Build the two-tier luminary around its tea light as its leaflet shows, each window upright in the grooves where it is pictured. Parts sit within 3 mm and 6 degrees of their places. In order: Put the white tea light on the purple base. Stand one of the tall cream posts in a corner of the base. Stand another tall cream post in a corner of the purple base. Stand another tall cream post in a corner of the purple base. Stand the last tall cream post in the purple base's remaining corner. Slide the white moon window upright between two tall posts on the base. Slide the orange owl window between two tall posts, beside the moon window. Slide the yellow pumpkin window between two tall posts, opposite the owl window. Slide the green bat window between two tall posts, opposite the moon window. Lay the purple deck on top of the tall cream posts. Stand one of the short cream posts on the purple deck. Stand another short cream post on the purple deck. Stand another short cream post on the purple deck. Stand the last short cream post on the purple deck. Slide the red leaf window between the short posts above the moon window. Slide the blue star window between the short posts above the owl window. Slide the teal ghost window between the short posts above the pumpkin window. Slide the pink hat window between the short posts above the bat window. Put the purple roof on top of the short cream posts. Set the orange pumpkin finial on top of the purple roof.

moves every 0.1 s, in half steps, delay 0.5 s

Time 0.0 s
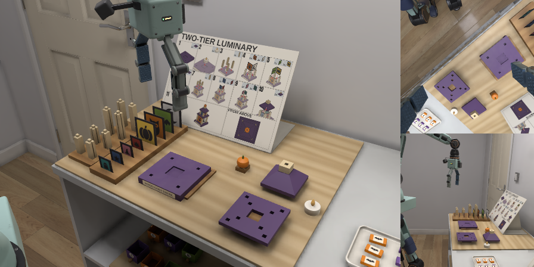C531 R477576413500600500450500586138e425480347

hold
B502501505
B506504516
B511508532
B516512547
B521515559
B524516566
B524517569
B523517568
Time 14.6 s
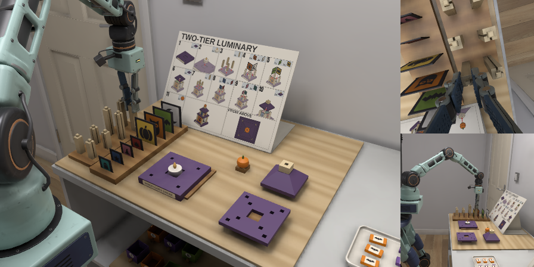C531 R441632512500600500418500557017e421521437

R512400475500500500500
R521410455
R534432431
R544462413
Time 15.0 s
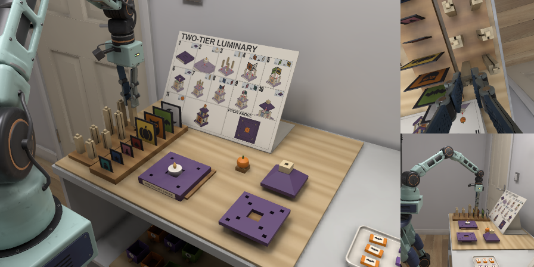C531 R442623512500600500418500557017e421516435

R552488404
R552506401
R550516402
R550518402
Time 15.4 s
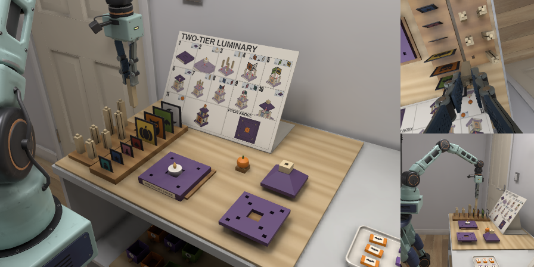C531 R445605505500600501418499557017e421507427

R552516401
R550516402
R550518402
R550518402499500499500e508482462
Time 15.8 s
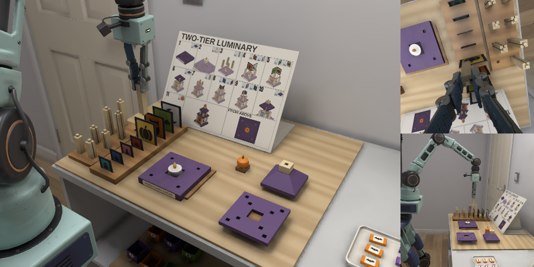C531 R457604482500600501418499557017e425493410

R550522402
R546530409
R538554427
R525574448
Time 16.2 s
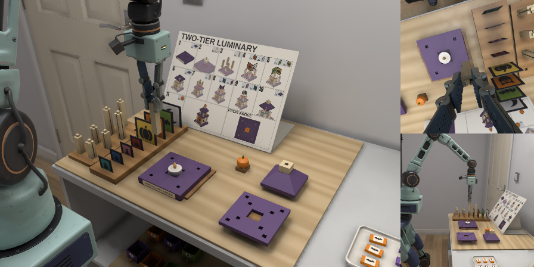C531 R468608460500600501418499557017e429488399

R513570473
R504550490
R499524499
hold
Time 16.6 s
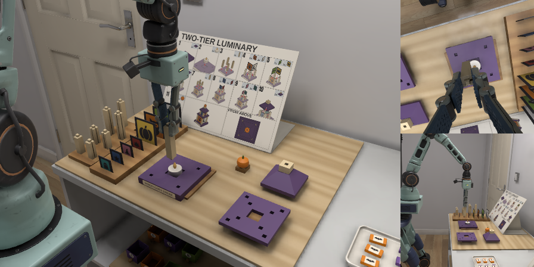C531 R477613442500600501418499557017e431485394

R500500500
hold
hold
hold
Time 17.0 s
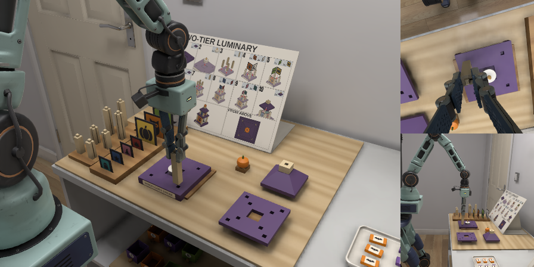C531 R479627437500600500418500557017e436489400

R501506499
R503514497
R501518499
R500516500
hold
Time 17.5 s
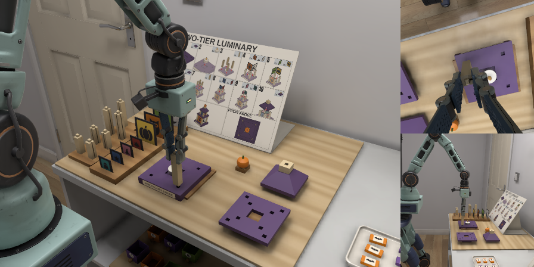C531 R479627437500600500418500557017e437489400

R500508500
hold
hold
R500508500500500500517
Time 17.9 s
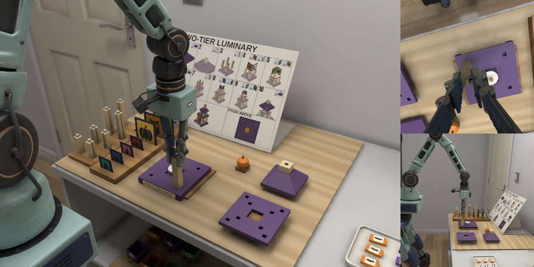C531 R480629437500600500418500557017e438490402

hold
hold
hold
R500496500
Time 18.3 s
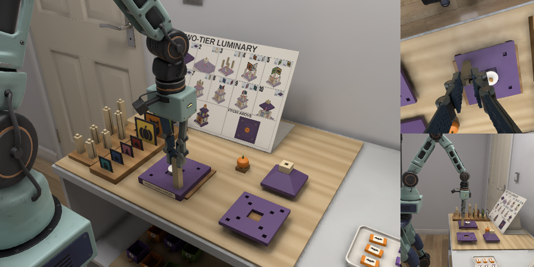C531 R480629437500600500418500557017e438490402

R500480500
R500462500
R498444504
R491438514
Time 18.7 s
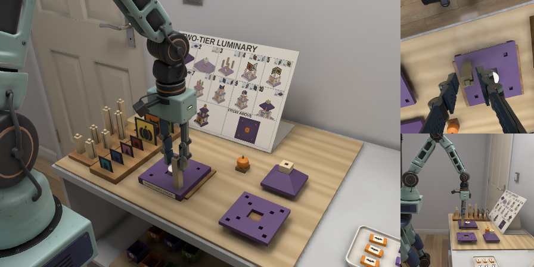C531 R480630437500600500418500557034e438491402

R474452542
R457470574
R447490592
R443500593
